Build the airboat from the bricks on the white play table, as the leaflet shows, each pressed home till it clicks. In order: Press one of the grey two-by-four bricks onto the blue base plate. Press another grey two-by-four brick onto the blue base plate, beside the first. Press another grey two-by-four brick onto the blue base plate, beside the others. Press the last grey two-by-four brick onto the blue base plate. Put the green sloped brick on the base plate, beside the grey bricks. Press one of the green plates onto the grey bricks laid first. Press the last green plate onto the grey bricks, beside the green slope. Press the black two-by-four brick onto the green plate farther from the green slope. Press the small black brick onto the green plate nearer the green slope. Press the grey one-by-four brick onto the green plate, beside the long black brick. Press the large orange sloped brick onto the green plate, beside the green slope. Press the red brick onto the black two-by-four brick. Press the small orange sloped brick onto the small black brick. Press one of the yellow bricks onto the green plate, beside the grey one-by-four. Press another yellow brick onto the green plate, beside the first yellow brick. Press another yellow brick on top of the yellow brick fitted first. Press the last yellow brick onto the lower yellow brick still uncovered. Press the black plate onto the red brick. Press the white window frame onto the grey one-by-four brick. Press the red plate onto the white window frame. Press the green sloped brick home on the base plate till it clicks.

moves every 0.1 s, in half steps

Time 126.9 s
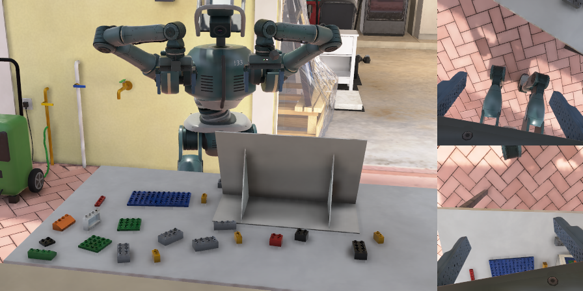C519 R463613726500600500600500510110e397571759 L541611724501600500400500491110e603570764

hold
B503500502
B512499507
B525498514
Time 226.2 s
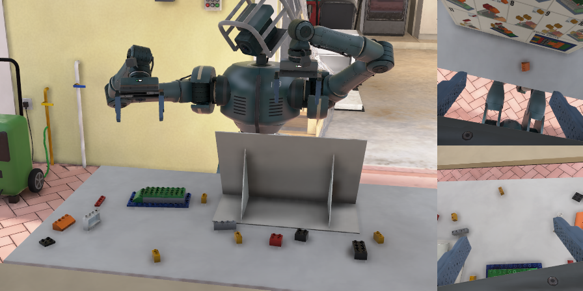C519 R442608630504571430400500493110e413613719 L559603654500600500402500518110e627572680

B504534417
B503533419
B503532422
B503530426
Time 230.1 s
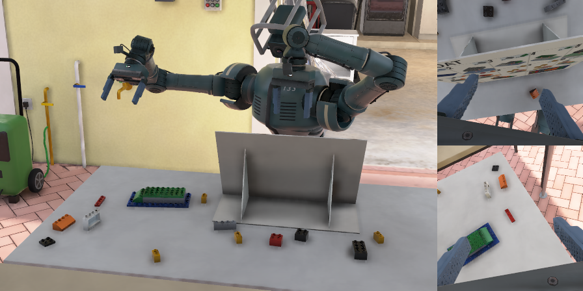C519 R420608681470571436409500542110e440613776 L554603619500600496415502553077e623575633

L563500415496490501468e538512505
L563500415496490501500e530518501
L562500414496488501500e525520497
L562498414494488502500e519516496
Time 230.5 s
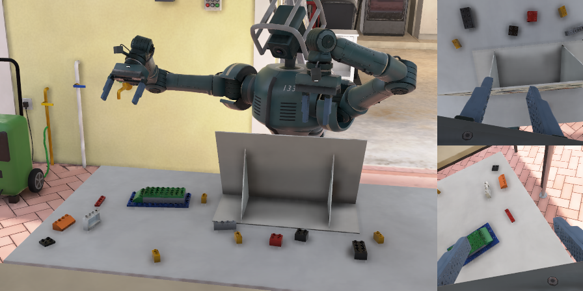C519 R420608681470571436409500542110e440613776 L568603600499600494411502546045e630578634

L563500412494488502500e515514497
L562502414494488502500e508512497
L561512416496488501500e507514495
L559526420496490501500
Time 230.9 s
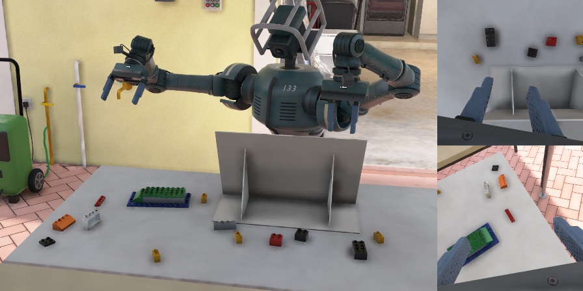C519 R420608681470571436409500543110e440613776 L582604582498600490408502538045e633582633

L549552430494490502500
L539578444494488502500
L528592459496488501500
L522598468496488501500
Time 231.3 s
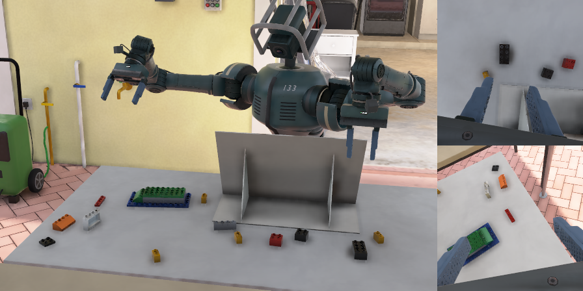C519 R420608681470571436409500543110e440613776 L591619570498599487405502530045e637589631

L514600478494488502500
L510602483495488503500
L508604487495490503500
L508606490497490502500
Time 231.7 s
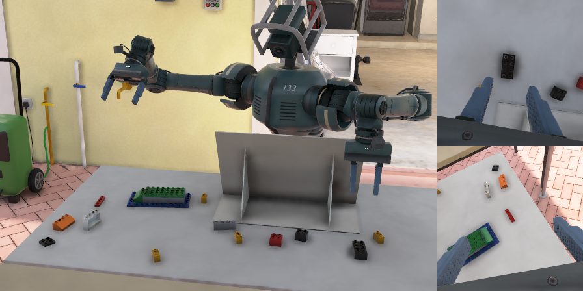C519 R420608681470571436409500542110e440613776 L593638566498599484403502523045e643599631

L505606494497488502500
L503602493495488503500
L502592496495490503500
L502578499497492502500
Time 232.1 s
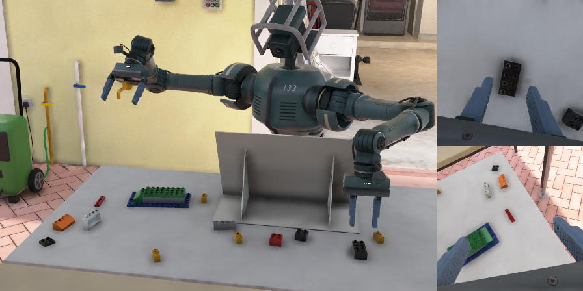C519 R420608681470571436409500543110e440613776 L594663564498598480401501514045e645606631

L500558500498494501500
L499538498498496501500
L499518498
hold
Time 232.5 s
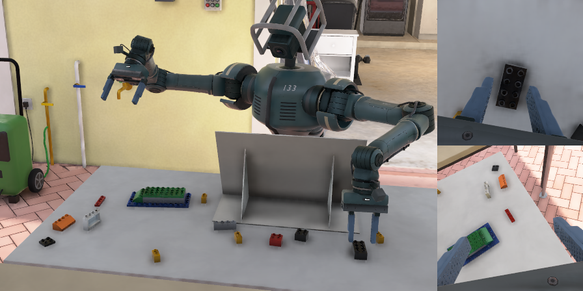C519 R420608681470571436409500543110e440613776 L594672564498598479401500511045e645608631

hold
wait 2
L498506504500502500500
L497512507
L499520506
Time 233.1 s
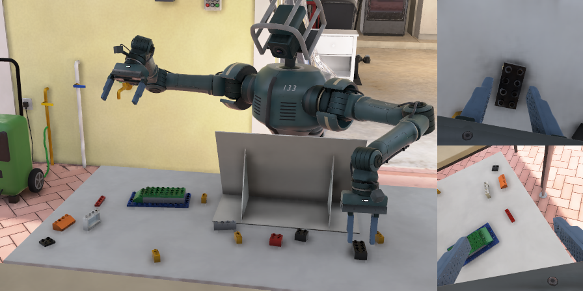C519 R420608681470571436409500543110e440613776 L594673565498598479401500512045e646608631

L499526503
L500526500
L500522500
hold
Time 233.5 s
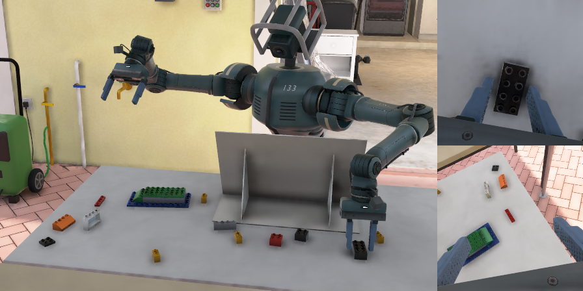C519 R420608681470571436409500543110e440613776 L594678565498598479401500512045e645609630

L500504500
hold
L500500500500500500460
L500500500500500500460
L500500500500500500460
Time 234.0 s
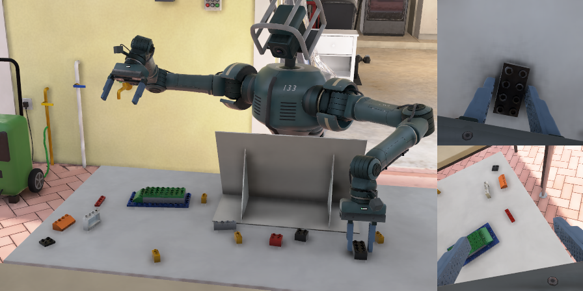C519 R420608681470571436409500543110e440613776 L594679565498598479401500512036e645610630

L500500500500500500464
hold
hold
L496486498502500503500
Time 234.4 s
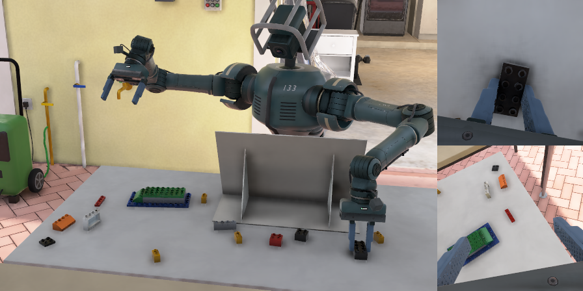C519 R420608681470571436409500543110e440613776 L594679565498598479401500512031e645610630

L491462494505498507500
L479434490507496510500
L468416488509496513500
L457406491510496515500
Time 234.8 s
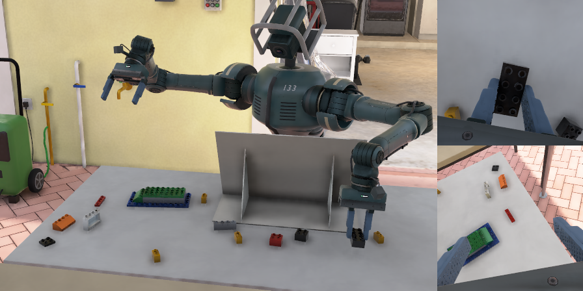C519 R420608681470571436409500543110e440613776 L590666563491598484401493509031e643607629

L449404496510496515500
L442410504508496512500
L435416508506498508500e455460487
L429422513505498507500
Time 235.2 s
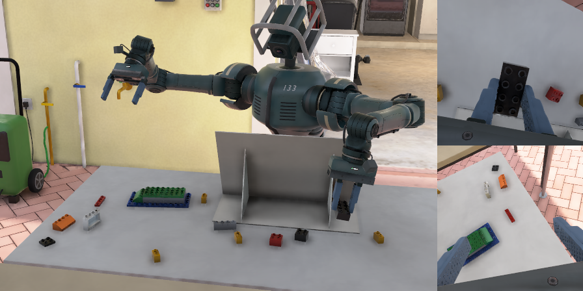C519 R420608681470571436410500543110e440613776 L579649563483598489402484506031e635600627

L422426517503496505500
L417434521503496505500
L413442521501498504500
L409450524499498503500
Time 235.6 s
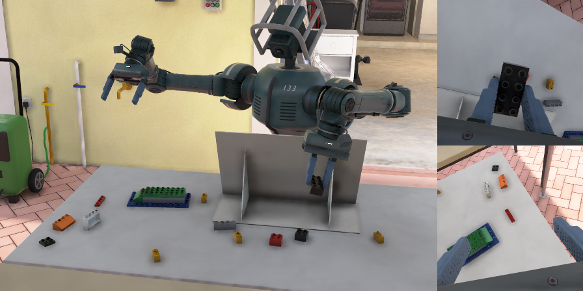C519 R420608681470571436410500543110e440613776 L560632568479597491402480503031e623593625

L407458528498498501500
L406466529497496502500
L403474528497496502500
L400484528496496501500e427478507
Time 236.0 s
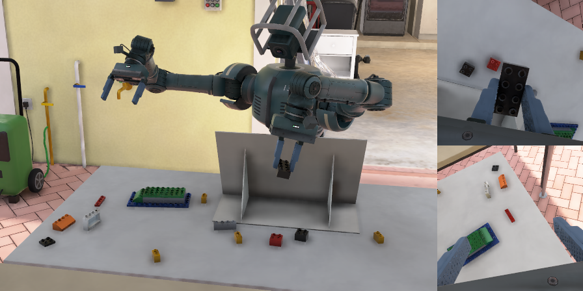C519 R420608681470571436410500543110e440613776 L539624574478597489402478501031e609588625

L398492529496496501500e425480511
L398498532494496502500
L401510529494496502500
L402518531494496502500
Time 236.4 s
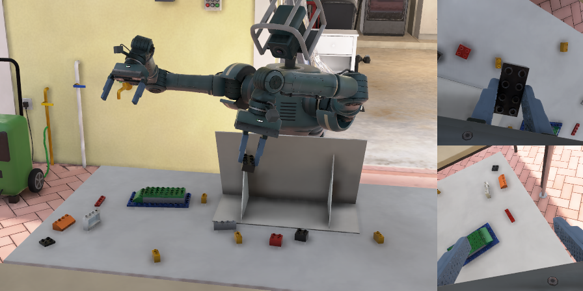C519 R420608681470571436410500543110e440613776 L520624579479597485402478499031e592585627

L403526533496494501500
L406532536496494501500
L410540538496496501500
L415546542494496499500
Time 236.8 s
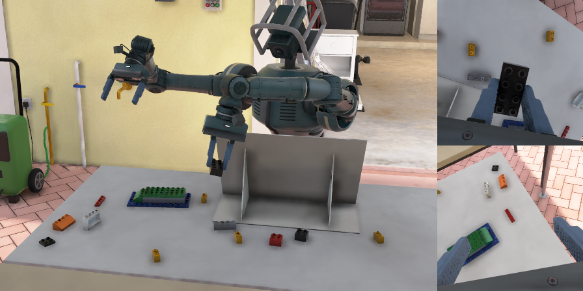C519 R420608681470571436410500543110e440613776 L497631588479596480403478496031e576588631

L421552547494496499500
L428554554496498498500
L436556559
L442558564499500496500
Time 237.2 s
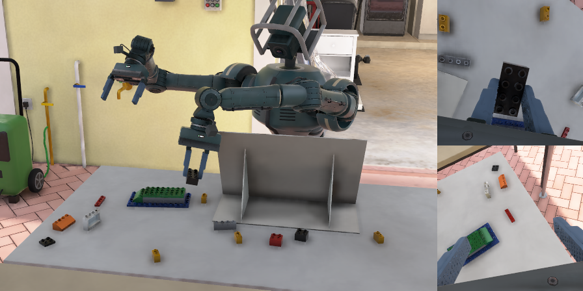C519 R420608681470571436410500543110e440613776 L481642599481596478402479495031e562593636

L447558571498500494500
L451556577497502492500e448516538
L459554582499504491500
L464550585502506489500
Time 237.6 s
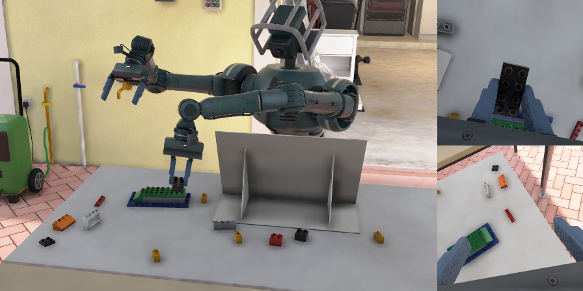C519 R420608681470571436410500543110e440613776 L472653613486596476401484496031e552598644

L468546590502506489500
L473542591501506487500
L478536588501506487500
L484530575502506489500
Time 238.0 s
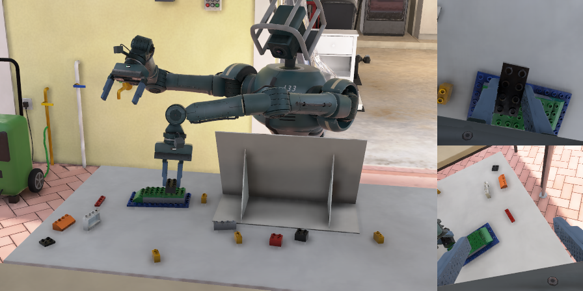C519 R420608681470571436409500543110e440613776 L465664634494597478400494501031e542603654

L488522560503506491500
L491514543503504493500
L495508528501502497500
L497504514501502497500
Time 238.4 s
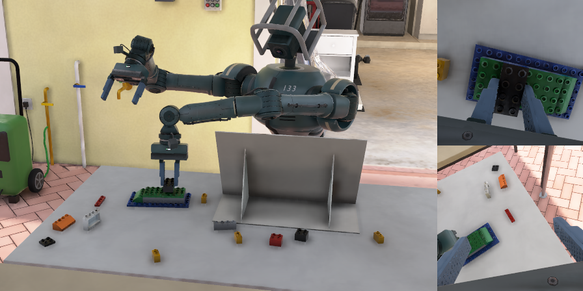C519 R420608681470571436409500543110e440613776 L463667644498598479400499503031e538606660

L499502506
L499502503500500500500
L500500500
hold
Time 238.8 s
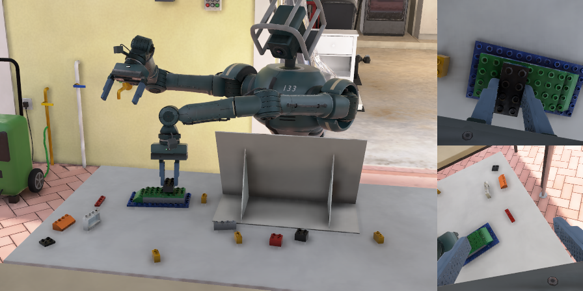C519 R420608681470571436409500542110e440613776 L463668645499598479400500504031e538606661

hold
L502502496
L501506494497500499500
L501508494
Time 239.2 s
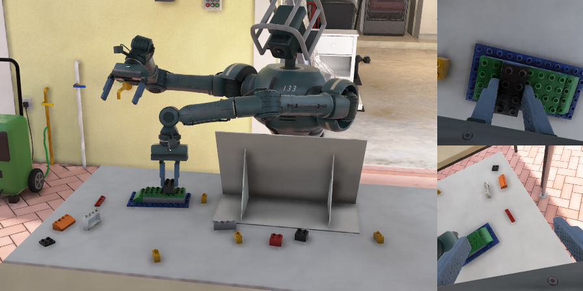C519 R420608681470571436409500543110e440613776 L463668644499598478400500504031e538606660

L500506500
L500508500
L500510500
L500514500
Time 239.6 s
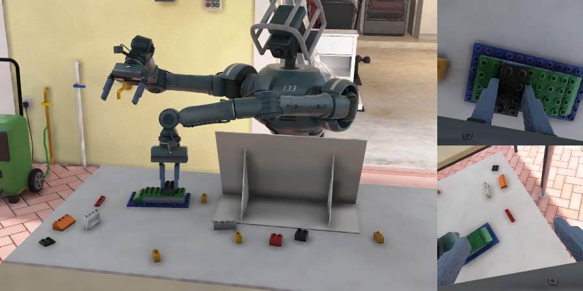C519 R420608681470571436409500543110e440613776 L463670644499598478400500504031e538607660

L502520499
L502528499
L502532499
L502516499
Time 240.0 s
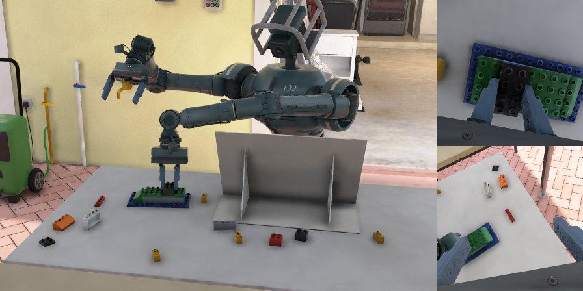C519 R420608681470571436409500543110e440613776 L463671644498597477400499504031e538607660

L500500500
L500496500
hold
hold
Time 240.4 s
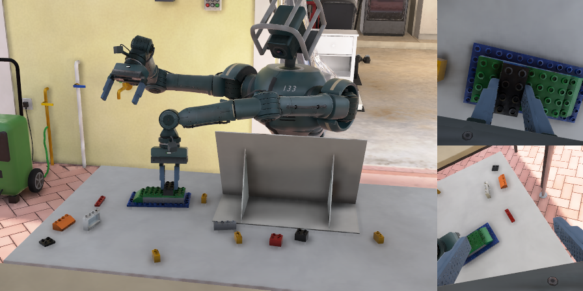C519 R420608681470571436409500543110e440613776 L463670644499598478400500504031e538607660

hold
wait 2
R500484500 L500500500
R500470500 L500502500500500500510
R500466500 L502502499500500500509
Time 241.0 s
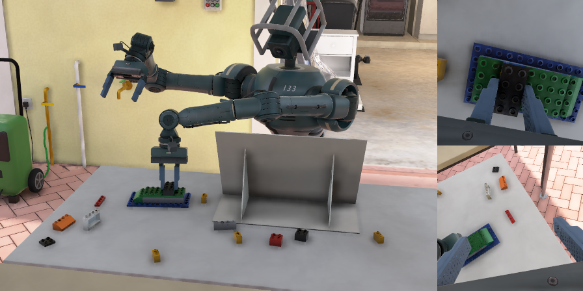C519 R420605681470571436409500543110e440612775 L463670644499598478400500504036e538607660

R502472499
R500484500
L500496500
L500476500
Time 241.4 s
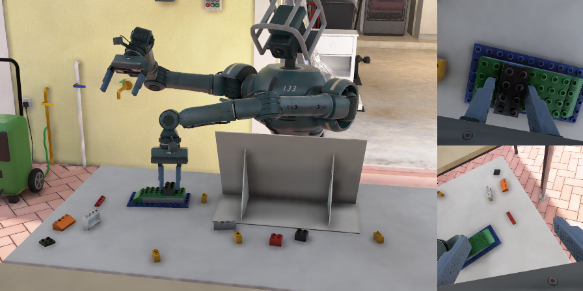C519 R420601681470571436409500543110e440610773 L463671644499598478400500504040e538607660

R500500500 L500450500
L506426501503500501500
L512410504507500500500
L526404502507502500500
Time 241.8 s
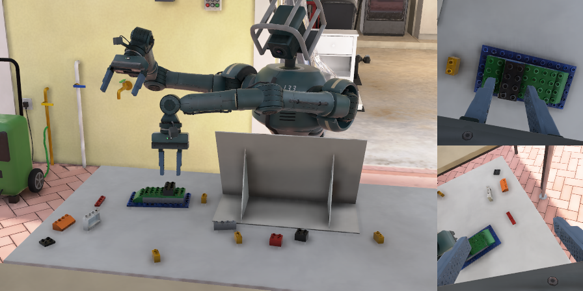C519 R420601681470571436409500543110e440610773 L464658644499598479400500504040e540600659

L542410500507500500500
L566426501509500499500
L584444502509500499500e580434437
L596466502507500500500e591444435
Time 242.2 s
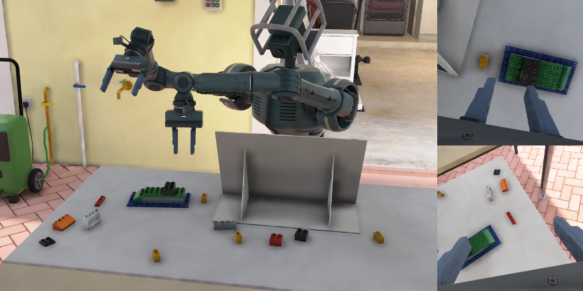C519 R420601681470571436409500542110e440610773 L475641645499599485400500505040e553586649

L600486501509500499500e594462440
L605498500509500499500
L606502502509498499500
L607502504508500497500
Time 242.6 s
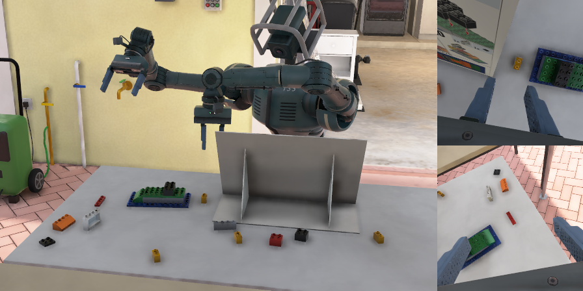C519 R420601681470571436409500542110e440610773 L496637645498599490400499505040e574579637

L603502502508500497500
L605502500509500499500
L602504500509500499500
L593508501508500497500e585506482
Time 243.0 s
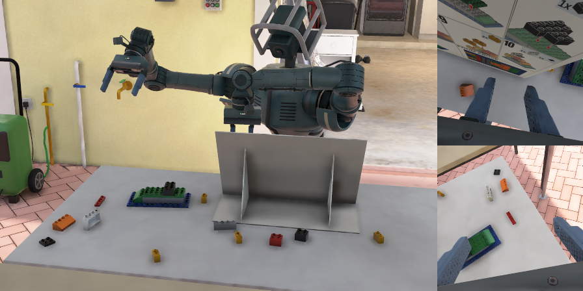C519 R420601681470571436409500542110e440610773 L518638645498600495400499505040e595579629

L579512501508500497500e572506489
L556514500e553510492
L534514501503498498500
L516510501
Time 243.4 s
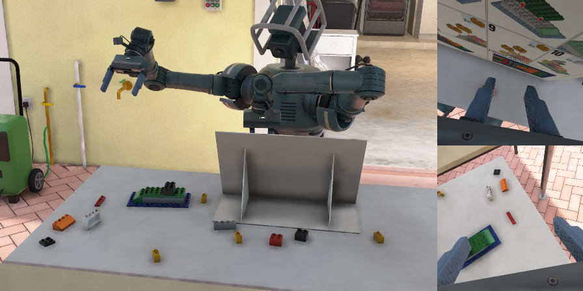C519 R420601681470571436409500543110e440610773 L534640645499600500400499504040e607581628

L506504501
hold
hold
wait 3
R499500498
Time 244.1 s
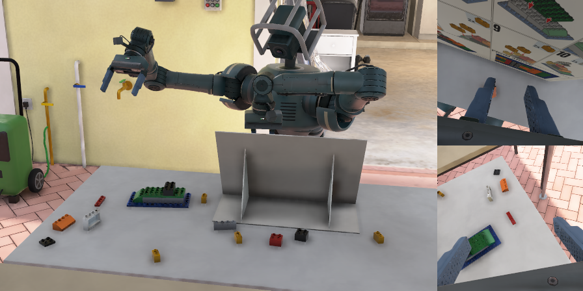C519 R420601681470571436409500543110e440610773 L534641646500600500400500504040e607581627

hold
hold
hold
B500499502
B499497506
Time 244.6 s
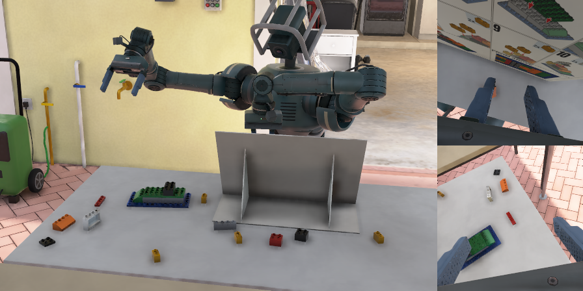C519 R420601680470571436409500542110e440610773 L535641646500600500400500504040e607581628

B498494513
L500500500 B497491520
B496488527
B496485534
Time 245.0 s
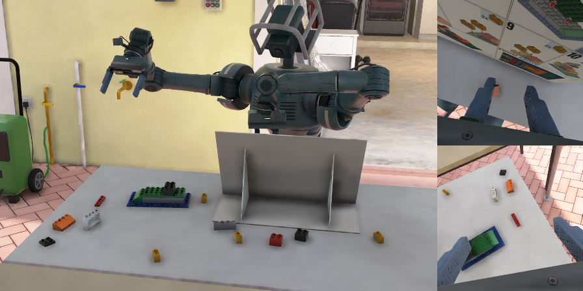C519 R422601675473571435407500537110e437610769 L538641647500600500400500498040e611582633

B495482541
B494479547
B493477552
B493474558
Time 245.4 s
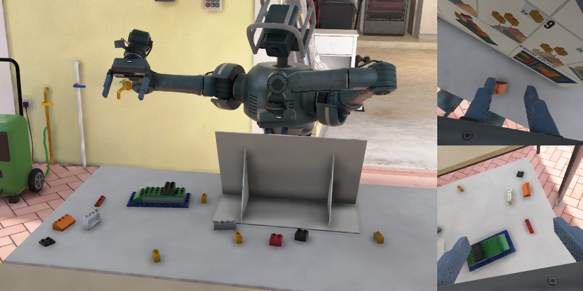C519 R427601663483571432403500524110e429610758 L546641651500600500401500485040e621582647

B492472563
B492470567
B491468572
B491467575
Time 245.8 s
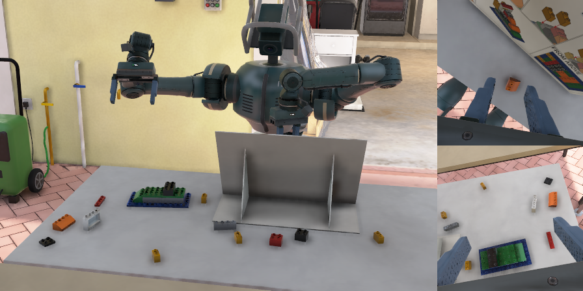C519 R436601649494571430400500507110e421610740 L555641657500600500405500468040e631582669

B491465579
B491464581
B491463583
B491462584
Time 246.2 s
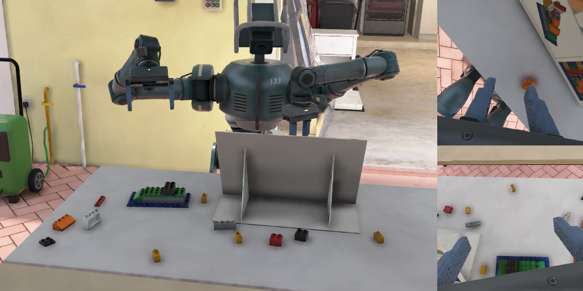C519 R454601631513571431402500481110e416610717 L567641670500600500417500444040e637582699

B490462585
B490462585
B490462586
B491462585
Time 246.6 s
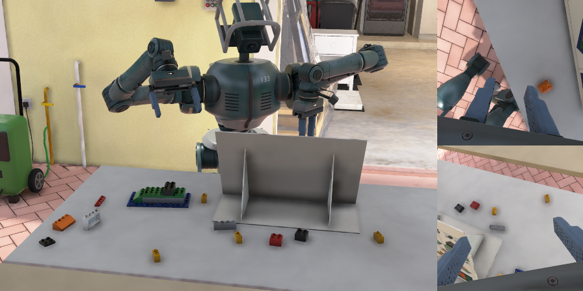C519 R476601618530571436410500457110e417610692 L575641685500600500434500425040e635582730

B491463584
B491464580
B491465578
B491467574
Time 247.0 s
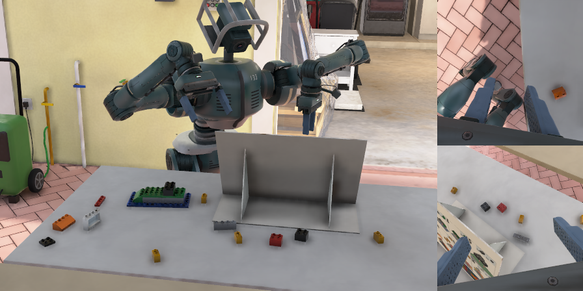C519 R496601612543571445421500438110e424610669 L579641699500600500452500412040e626582759

B491469571
B492470566
B493472563
B493474558
